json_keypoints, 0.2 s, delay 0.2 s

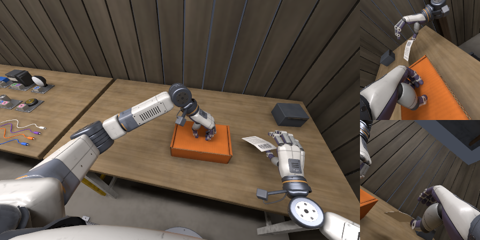R 471 -270 142, 86 5 -50, 50 3 87, 53, tips 15 12 125, 21 80 125, 4 80 125, -13 81 122, -28 83 109. L 496 -20 90, -4 2 -100, -2 100 2, 28, tips 14 -25 124, 21 -69 126, 4 -67 125, -13 -69 122, -28 -71 109. Base. Camera 128 14 590, 66 11 -74, 17 -99 0
{"right": {"points": [367.6, -276.8, 201.7, 453.1, -271.4, 110.2, 489.5, -269.2, 173.2], "thumb": [15.2, 12.4, 124.8], "index": [20.9, 79.9, 125.5], "middle": [3.7, 80.4, 125.2], "ring": [-12.5, 80.5, 121.6], "little": [-27.7, 82.8, 109.1]}, "left": {"points": [500.0, -21.6, 210.2, 494.9, 4.2, 90.7, 496.1, -43.6, 89.9], "thumb": [14.5, -25.2, 124.3], "index": [20.9, -68.5, 125.8], "middle": [4.4, -67.5, 124.8], "ring": [-12.8, -68.6, 121.8], "little": [-27.6, -70.9, 109.3]}, "base": [0.0, 0.0, 0.000]}

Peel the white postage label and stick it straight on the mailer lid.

{"right": {"points": [367.2, -276.2, 201.4, 452.7, -271.1, 109.9, 489.1, -268.8, 173.0], "thumb": [14.2, 12.4, 123.8], "index": [20.9, 79.8, 125.3], "middle": [3.8, 80.5, 125.1], "ring": [-12.5, 80.7, 121.6], "little": [-27.8, 83.0, 109.1]}, "left": {"points": [499.5, -20.5, 212.7, 494.2, 5.9, 93.3, 495.4, -42.4, 92.4], "thumb": [14.3, -24.9, 124.0], "index": [20.9, -68.8, 125.9], "middle": [3.4, -69.0, 125.6], "ring": [-12.9, -68.5, 121.8], "little": [-27.6, -71.0, 109.3]}, "base": [0.0, -0.1, 0.000]}
